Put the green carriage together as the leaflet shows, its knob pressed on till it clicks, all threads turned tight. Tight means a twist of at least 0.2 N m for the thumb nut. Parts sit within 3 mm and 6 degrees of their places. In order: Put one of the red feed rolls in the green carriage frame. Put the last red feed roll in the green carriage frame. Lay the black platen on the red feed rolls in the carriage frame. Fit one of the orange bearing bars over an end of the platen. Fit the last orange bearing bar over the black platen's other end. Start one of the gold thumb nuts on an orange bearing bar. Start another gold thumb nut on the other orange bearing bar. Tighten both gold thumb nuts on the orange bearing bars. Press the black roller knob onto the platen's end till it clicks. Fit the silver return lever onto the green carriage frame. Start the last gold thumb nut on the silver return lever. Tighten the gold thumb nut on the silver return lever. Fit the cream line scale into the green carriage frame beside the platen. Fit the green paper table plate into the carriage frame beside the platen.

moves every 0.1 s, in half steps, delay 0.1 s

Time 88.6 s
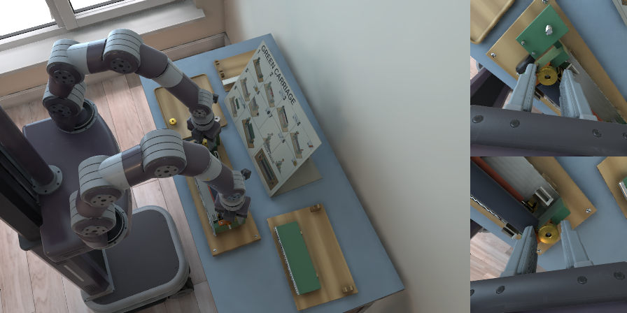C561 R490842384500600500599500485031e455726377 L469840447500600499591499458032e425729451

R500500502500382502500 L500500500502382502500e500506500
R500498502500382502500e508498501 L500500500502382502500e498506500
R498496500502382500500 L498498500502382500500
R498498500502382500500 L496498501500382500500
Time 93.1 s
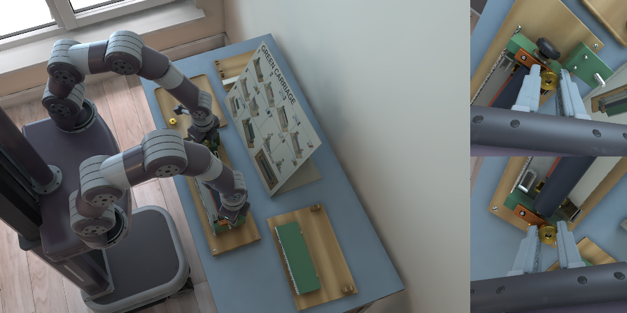C561 R491843385500600500552500585024e455726377 L469842448500600500574500567024e426731451

R494498501500618500500 L500498498496618501500
R494498501500618502500 L500498498496618501500
R494498501500616502500 L500498498498618500500
R496498501500616500500 L498498498498618498500e496504499
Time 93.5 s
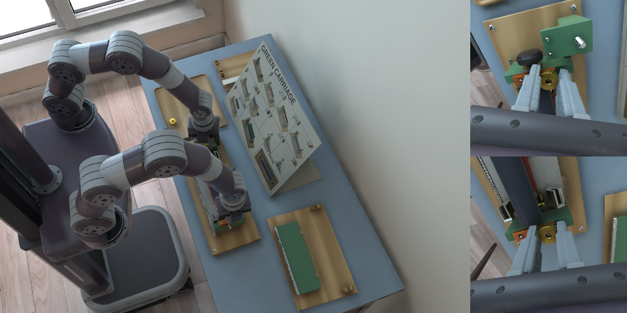C561 R491843384500600500599500513024e455726377 L469842448500600499599500484024e426731451

R496498501500618500500e504498501 L498498498498618498500e494504501
R496498501500602500500 L498496498498602500500
R496498501500518500500 L498488498498518500500
R498498500500430500510 L496478499500430500510
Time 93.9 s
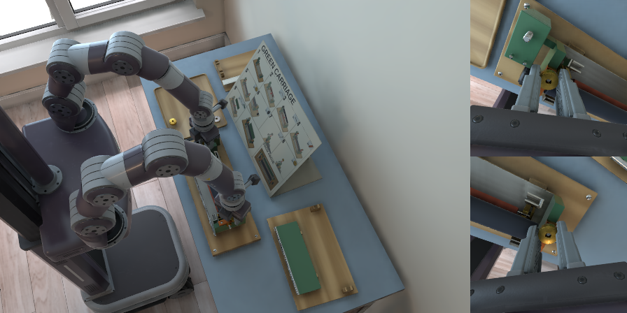C561 R491843384500600500582500442024e456725377 L469842447500600500562500421024e425731451

R498498500500390500507 L498476498502390500507
R496498501500382500500 L497480496502380500500
R498498500500382500500 L497496496502380500500
R500500502500382500500 L500500500502382500500
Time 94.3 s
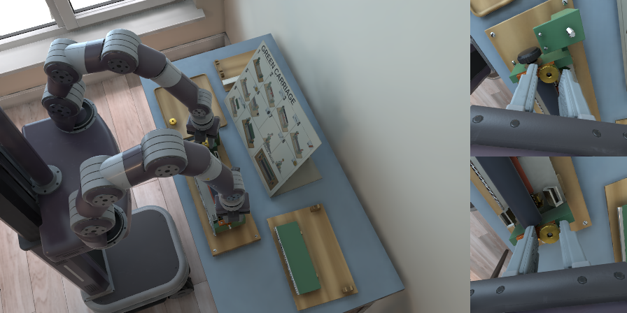C561 R490843384500600500598500519031e455725377 L469839447500600499600500491031e424729451

R500500502500384500500 L500500502500384500500
R500498500500384500500 L498500500500384500500
R498496500500382500500 L496500501500382502500
R498498502500382500500 L496498501502382502500
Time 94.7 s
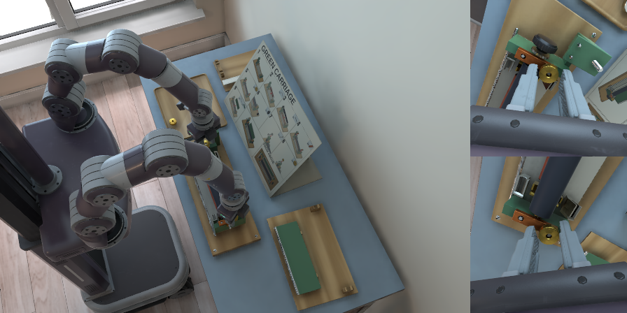C561 R491843385500600500546500589031e456726377 L469840447500600499570500572031e424729451

R498498502500382500500 L498498500502384500500
R498498500500382500500 L498498498502384500500
R498498500500384500500 L498498500500382500500
R498498502500384500500 L498498500500382500500
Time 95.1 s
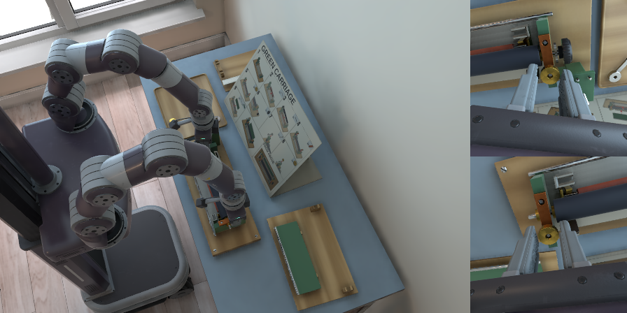C561 R491843385500600500460500592031e456726377 L469840447500600499488501599031e424729451

R496498503500382500500 L498498500502382500500
R496498501500382500500 L498500500502382500500
R496498501500382500500 L500500500502382500500
R498498500500384500500 L500498500500384500500
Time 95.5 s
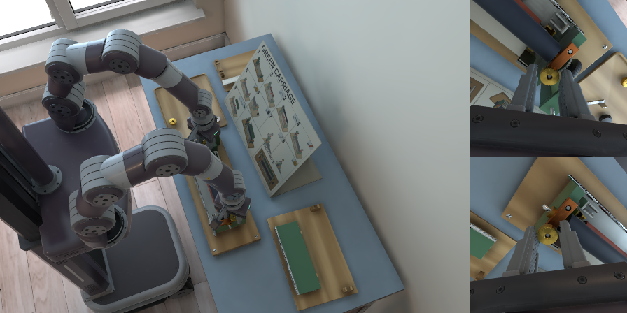C561 R490843385500600500403500526031e456726378 L469840447500600499415500552031e424729451

R498498500500384500500 L498498500500384500500
R498498498500382500500 L498498500502382500500
R496498499500382500500 L498498500502382500500
R496498501502382500500 L498500500502384500500
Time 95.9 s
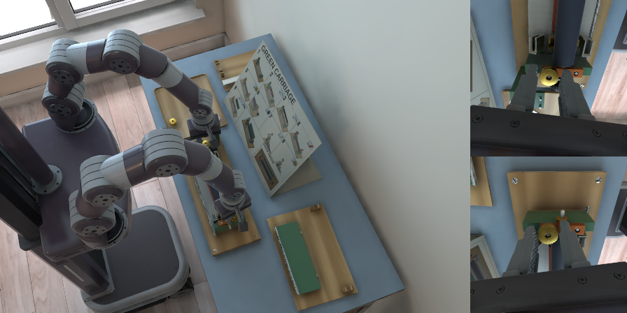C561 R490843385499600500419499441031e455726378 L469840447500600499406500466031e425729451

R498498500502384500500 L498508500502384500500
R498498498500392500500 L498516500502390500500
R498498500500432500500 L498512500500432500500
R498498500500476500500 L498504500500476500500
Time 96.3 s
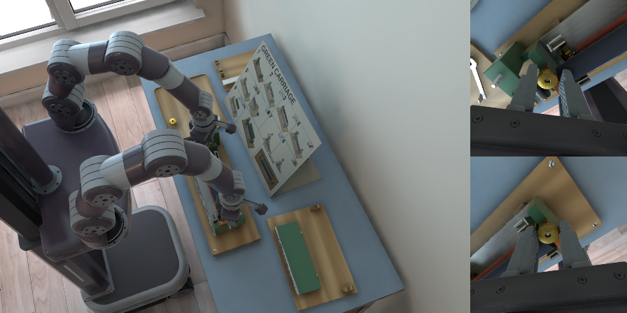C561 R490843385499600500488500401031e455726377 L469842447500600499460499408031e426731451

hold
hold
hold
hold
R498498502500548498469 L496498503500550500469
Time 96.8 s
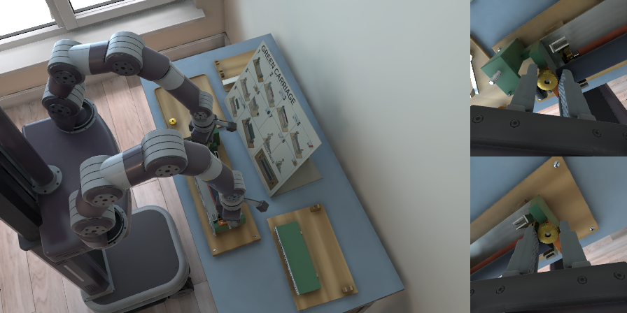C561 R490843385499600500492500400031e455726377 L469843447500600499465499406031e426731451

R498498502500596498500 L497498505498600500500
R498498500500614500500 L496498501498616500500
R498498500500614500500 L496498503498618498500
R498498500500614500500 L496498503498618498500
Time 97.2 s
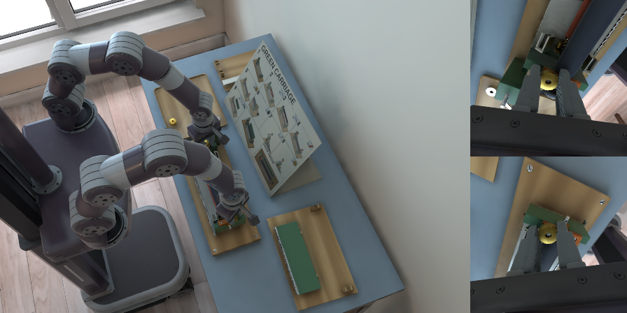C561 R490843385500600500431500427024e455726378 L469843447500600500413500452024e426731451

R498498500498614500500 L498498502498618500500
R498498498498616500500 L498498502498618500500
R498498498500614500500 L498498502498618500500
R498498498500614500500 L498498502500618500500
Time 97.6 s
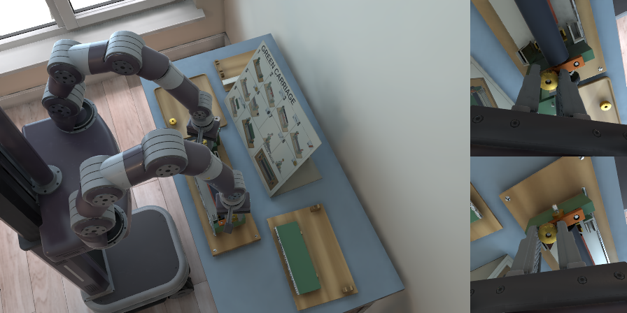C561 R491843385500600500400500506024e455726378 L469843447500600499408501538024e426731451

R498498498498614500500 L500498502500618498500
R496498499498614500500 L500498502498618498500
R496498499500614500500 L500498502498618498500
R496498499500614500500 L500498502498618498500
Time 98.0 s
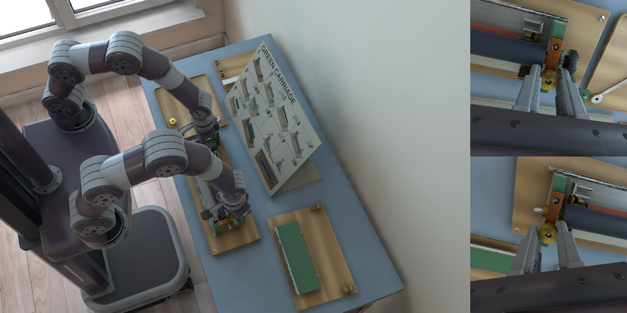C561 R491843385500600500440500580024e456726378 L468843447499600499472501596024e426731451

R496498499500614500500 L502498500498618498500
R494498499500614500500 L502496500498616498500
R494496499500614502500 L500496500498616498500
R494496499500614502500 L500496498498618498500
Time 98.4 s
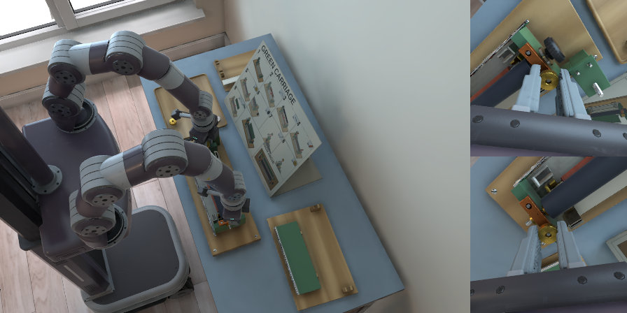C561 R491843385500600500522500597024e455726377 L468843447499600500557501582024e426731451

R494496501498614500500 L500496498496618499500
R494496501498614500500 L500496498496618499500e496504503
R494496501500614500500e504498501 L500496498498618498500e494504501
R494496501500614500500 L498496498498618498500
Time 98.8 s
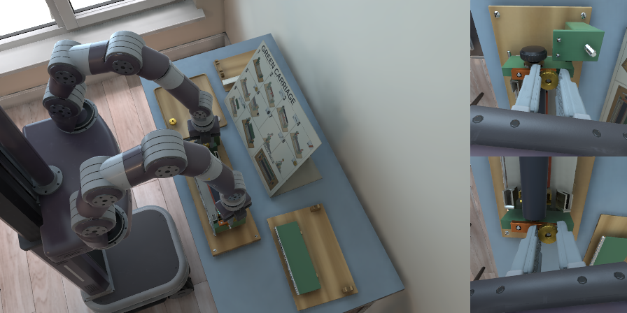C561 R491843384500600499589500546024e455726377 L469843447500600500600500507024e426731451

R494496501500614500500 L498496498498618500500
R494496503500614500500 L498496498498618500500
R496496503500614500500 L498494498498602500500
R496496503500614500500 L498486500498518500500
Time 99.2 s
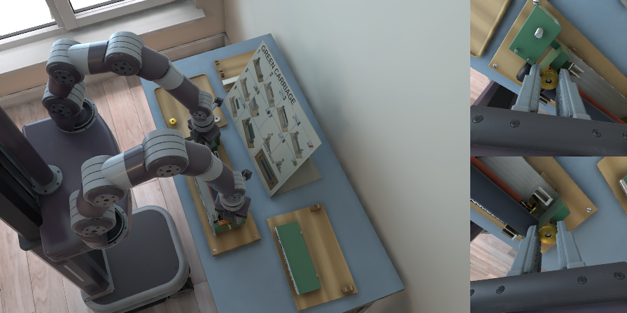C561 R491843384500600499592500462024e456726377 L469843447500600500569500427024e425731451

R496496503500598500500 L498478500500430500510
R498496500500516500500 L498476498502390500507
R498496500500430500510 L495484497502380500500
R498496500502390500507 L498498498500382500500
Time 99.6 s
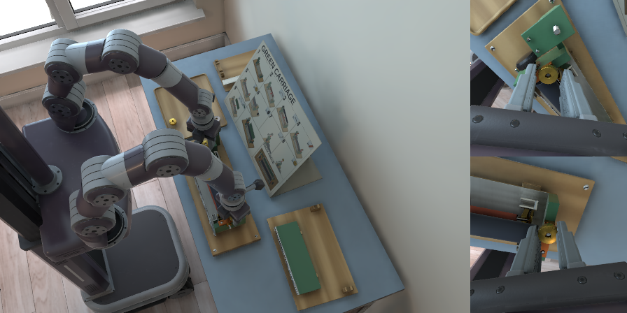C561 R490843384499600500573500432024e456726377 L469840447500600500595499468031e424729451

R498496500502380500500 L500500500500382502500
R498498500500380500500 L498500500500382502500
R498498502500382500500 L498498500502382500500
R500498502502382500500 L498498500502384500500
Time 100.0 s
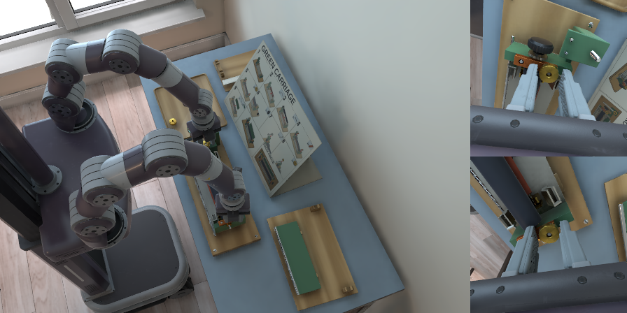C561 R490843384500600499599500514031e456726377 L469840447500600499584501555031e424730451

R500498500502382500500 L498498500502384500500
R498500500500382500500 L498498500502382502500
R498498500500400500469 L498498500500382500500
R498498500500482500500 L498500500500382500500
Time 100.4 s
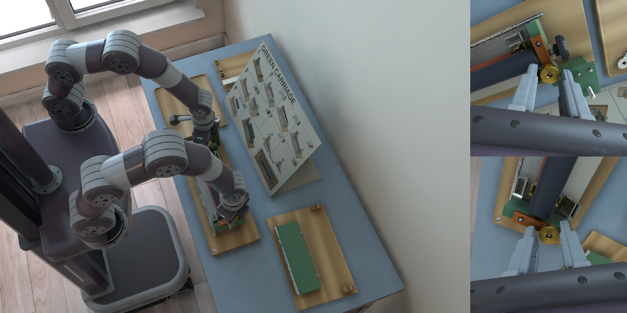C561 R491843385500600500552500585029e456726377 L469840447500600500510500599031e424729451

R496498499500570500500 L498498500502382500500
R496498499498610500500 L498498500502384500500
R496498499498618500500 L498498498502384500500
R496496499500620500500 L498498500500382500500
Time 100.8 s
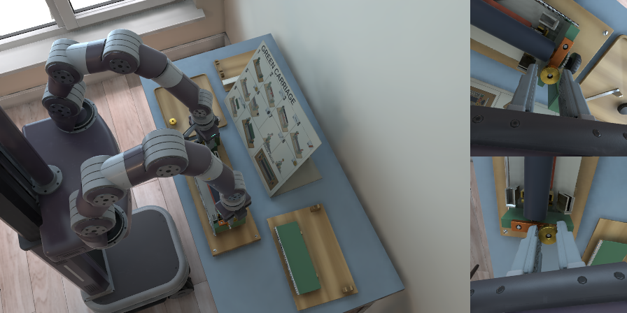C561 R491843385500600500586500551024e456726377 L469840447500600499429500570031e424729451

R496496499500620500500 L498498500500382500500
R496496499498620500500 L498498500502382500500
R496496501498620500500 L498498500502384500500
R496498501500620500500 L498498500502384500500
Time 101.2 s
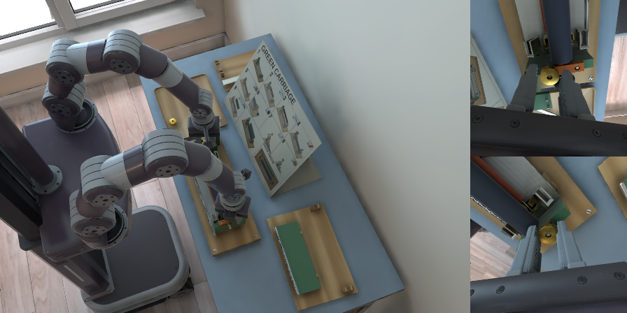C561 R491843384500600500593500464025e456726377 L469840447500600499401500488031e425729451

R496498501500612500500 L496500501502382500500
R496498501500570500500 L496508501502382500500
R498498502500524498500 L498516500502390500500
L498512500500432500500
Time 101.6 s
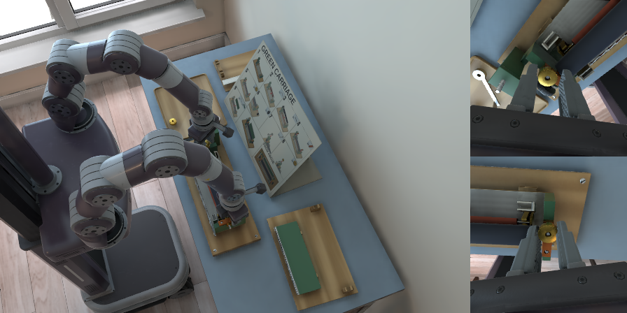C561 R490843384500600500554500416024e455726377 L469841447500600499447500415031e425730451

R498498502500502500500 L498504500
hold
L498498500500500500500
hold
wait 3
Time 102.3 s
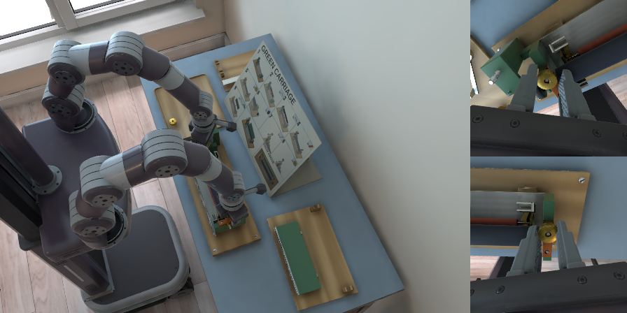C561 R490843384500600500553500415024e455726377 L469842447500600499464499407031e426731451

L496498503
hold
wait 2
L498498502500548500469
L497498505500596498500
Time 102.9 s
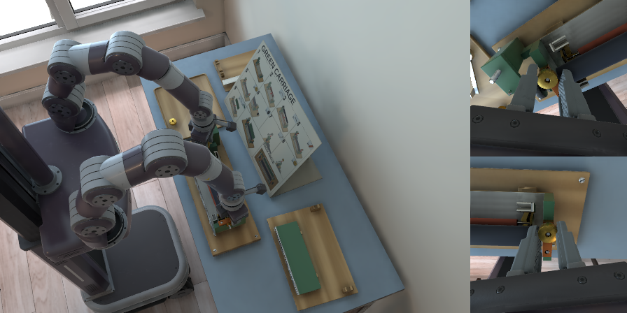C561 R490843384500600500553500415024e455726377 L469842447500600499464499407031e426731451

L496498503498614498500
L496498503498614500500
L496498503498614500500
L496498503498616500500
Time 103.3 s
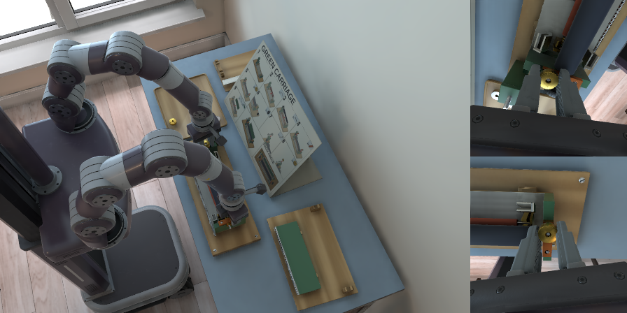C561 R490843384500600500553500415024e455726377 L469842447500600499409500459024e426731451

L496498503498614500500
L496498503498614500500
L498498502498614500500
L498498502498614500500
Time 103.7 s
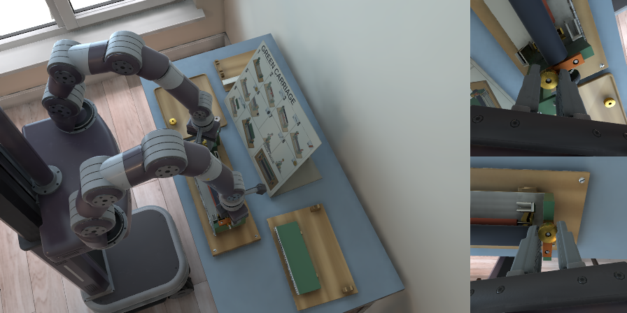C561 R490843384500600500553500415024e455726377 L469842447500600499410501544024e426731451

L498498502498614498500
L498498502498614498500
L498498502498614498500
L498498502498614498500
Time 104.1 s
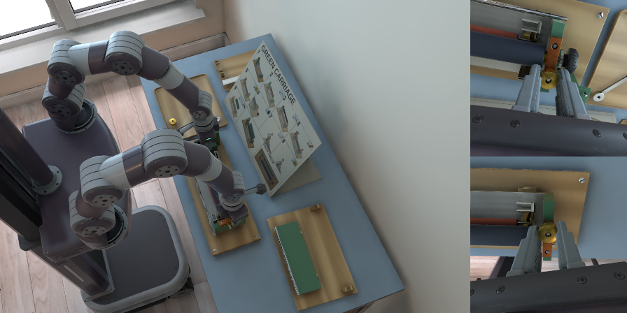C561 R490843384500600500553500415024e455726377 L469842447500600499475501597024e426731451

L498498502498614498500
L498498500498614500500
L498498500498614500500
L498498500498614500500
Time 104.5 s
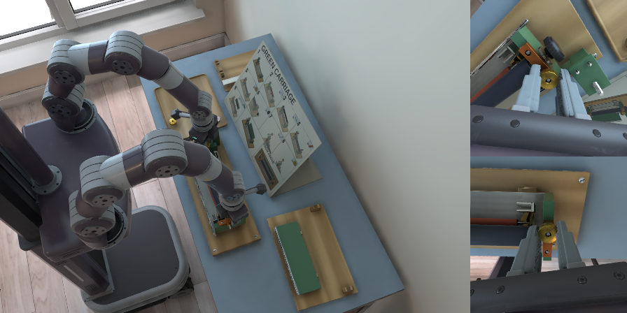C561 R490843384500600500553500415024e455726377 L469842447500600500558500581024e426731451

L498498500498614500500e496504501
L498498500498614500500
L498498500498614500500
L496498501498614500500
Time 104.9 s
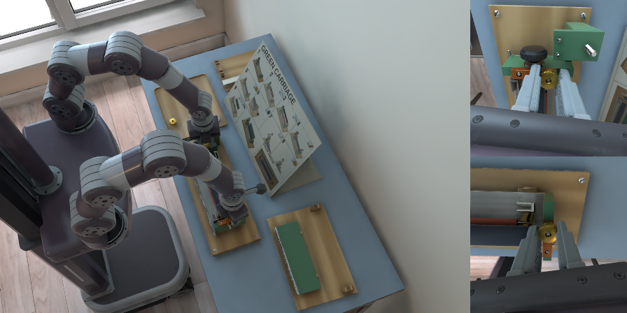C561 R490843384500600500553500415024e455726377 L469843447501600500600499508024e425731451

L496498501498614500500
L496498501498614500500
L496498501498614500500
L496498501498608500500
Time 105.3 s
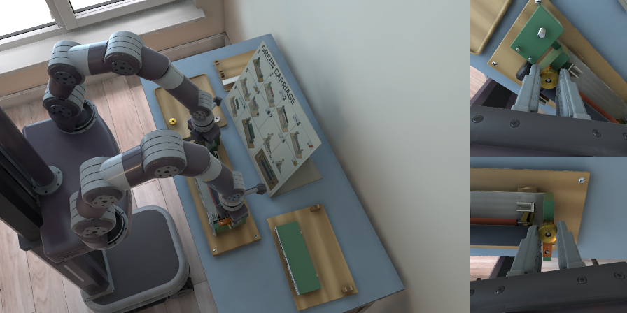C561 R490843384500600500553500415024e455726377 L469843447500600500571499429024e425731451

L496498501498566500500
L496498501498522500500
L496498501498504500500
hold
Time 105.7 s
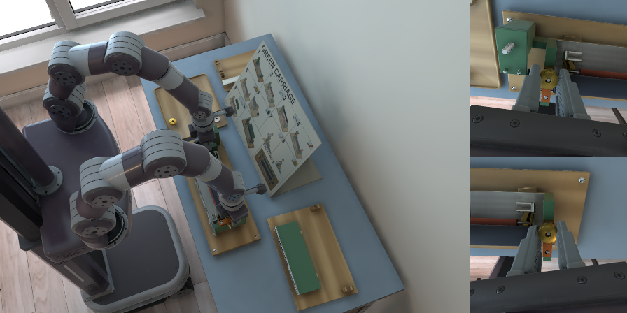C561 R490843384500600500553500415024e455726377 L469843447500600500527500404024e425731451

hold
R498498502500510500500 L496498501498508500500
R498498502500516500500 L496498501498516500500
R498498502500514500500 L496498501498512500500
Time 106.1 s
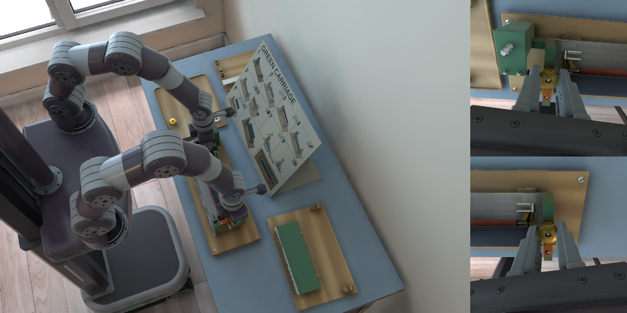C561 R490843384499600500550500413024e455726377 L469843447500600500522500402024e425731451

hold
hold
L496486503500450500500
L496478503500400500510
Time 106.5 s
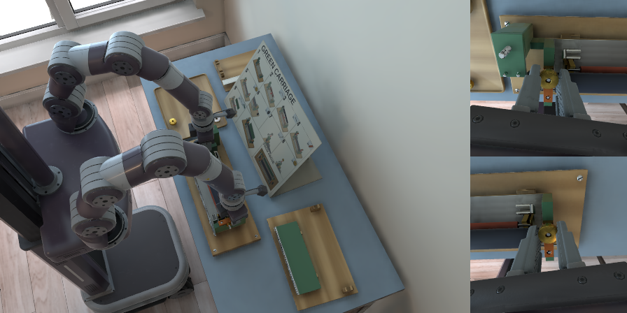C561 R490843385499600500547500412024e455726377 L469843447500600500523500403024e425731451

L496476501500382500507
L498480498502380500500
L494490503502380502500
L498498500502382502500
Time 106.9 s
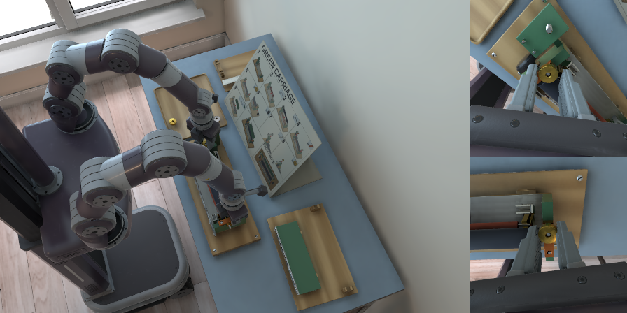C561 R490843385499600500546500411024e455726377 L469839447501600499590499456031e424729451

L498500502502382502500
L498500500502382500500
L498498500502382500500
L498498500500382500500
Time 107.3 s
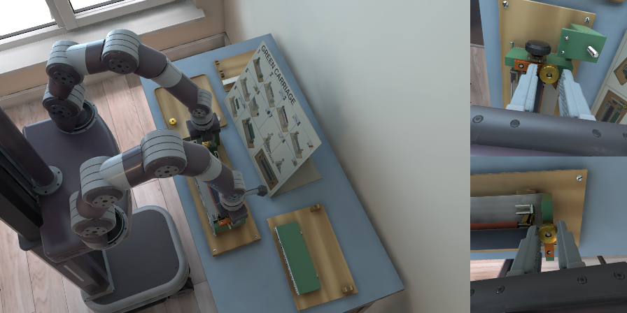C561 R490843385499600500546500411024e455726377 L469840447500600499590500543031e424729451

L498498500500382500500
L498498500502382502500
L498498500502384502500
L498500500502382500500
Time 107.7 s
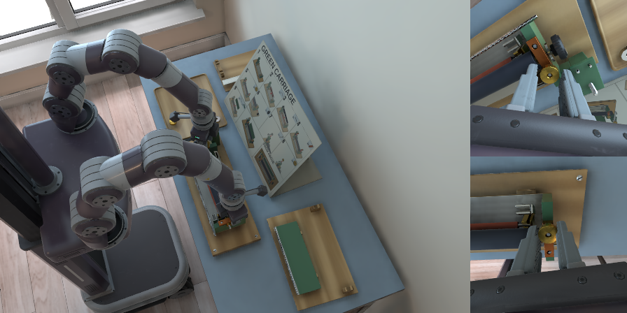C561 R490843385499600500546500411024e455726377 L469840447500600500523500597031e424729451

L498510500500382500500
L498518502500398500469
L497512505500480500500
L498504500500568498500
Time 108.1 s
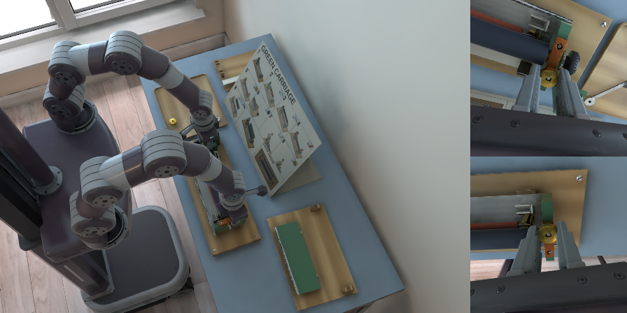C561 R490843385500600500546500411024e455726377 L469842447499600499450500587024e426731451

L496504503498610498500
L496504503498618498500
L496502501498618500500
L496502501498620500500
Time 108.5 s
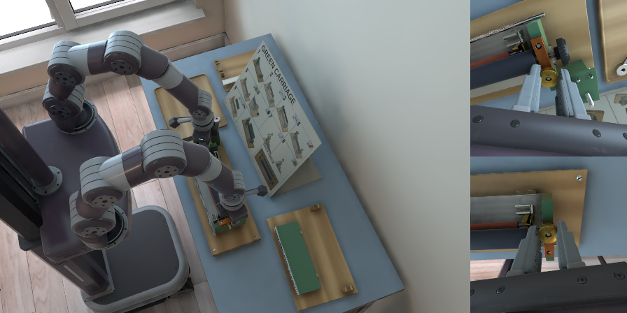C561 R490843385500600500546500411024e455726377 L469842447500600499525501597024e425730451

L498502500498622500500
L496502501498620500500
L496500501498620498500
L496500503498620498500
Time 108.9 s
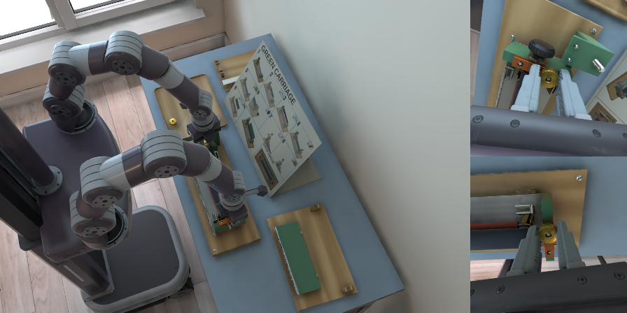C561 R490843385499600500546500411024e455726377 L469842447500600499590501543025e426731451

L496500501500620500500
L498500500500620500500
L496500501498616500500
L496500501498618500500
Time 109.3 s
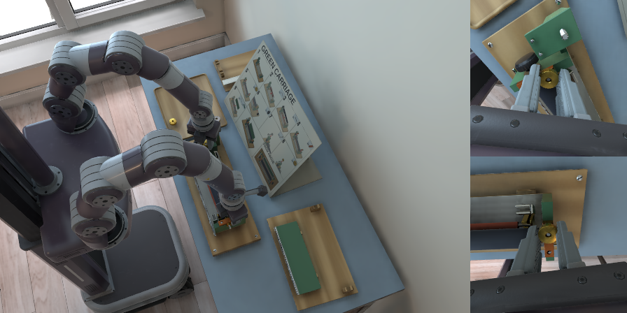C561 R490843385499600500546500411024e455726377 L469842447500600499590500457025e426731451

L496498501498618498500
L496498501498610498500
L496498503500568500500
L498498502500524500500
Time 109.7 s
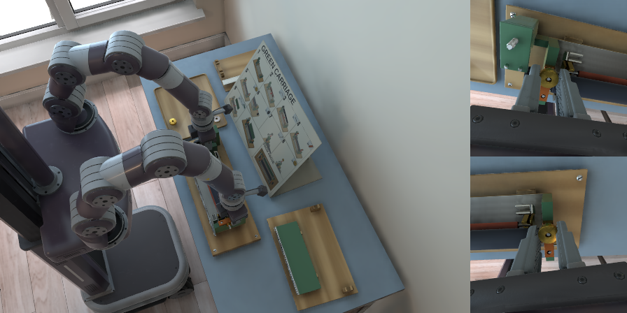C561 R490843385499600500546500411024e455726377 L469842447500600499531499405024e426731451

hold
hold
L496498503500510500500
L496498503500518500500
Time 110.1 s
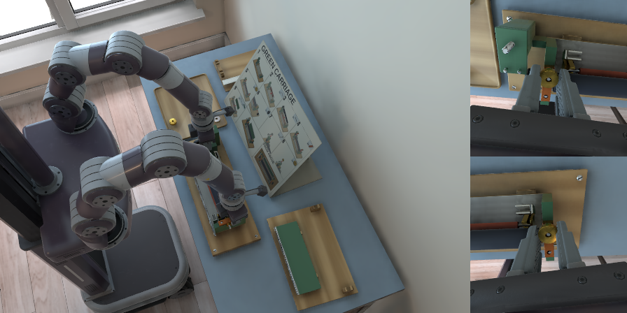C561 R490843385499600500546500411024e455726377 L469842447500600499526499404024e426731451

L496498503500514500500
hold
hold
R498498500500500500510 L498498500500502500510
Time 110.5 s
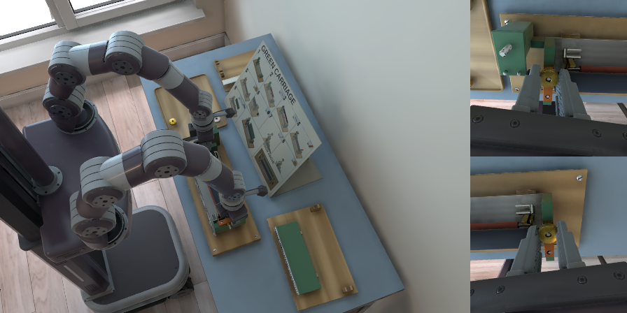C561 R490843385499600500546500411024e455726377 L469842447500600499520499402024e426731451

R496492503500500500528 L498494500500500500507
R495464507502498500500 L498464502
R491434522504492499500 L492430512504496499500
R481428570510476498500 L470420538514480500500
